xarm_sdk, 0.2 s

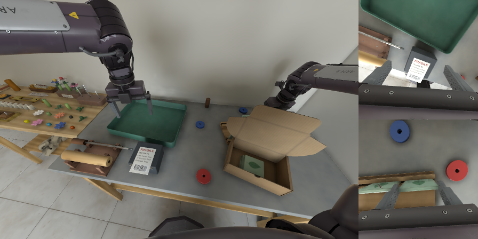R 561 -567 98, 21 -1 -98, -10 -100 -1, 80. L 500 110 246, 0 0 -100, 0 -100 0, 110. Base. Camera 137 -14 552, 70 -9 -71, -13 -99 0
right.set_servo_cartesian([561.4, -566.6, 97.6, -179.7, -11.9, -5.7])
right.set_gripper_position(616)
left.set_servo_cartesian([500.4, 110.2, 245.6, -179.9, 0.1, 0.0])
left.set_gripper_position(850)
base.move(0.0, 0.0, 0.0)

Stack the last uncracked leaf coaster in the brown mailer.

right.set_servo_cartesian([561.1, -566.5, 136.1, -179.8, -11.9, -5.7])
right.set_gripper_position(571)
left.set_servo_cartesian([500.1, 110.7, 245.8, -179.9, 0.1, 0.0])
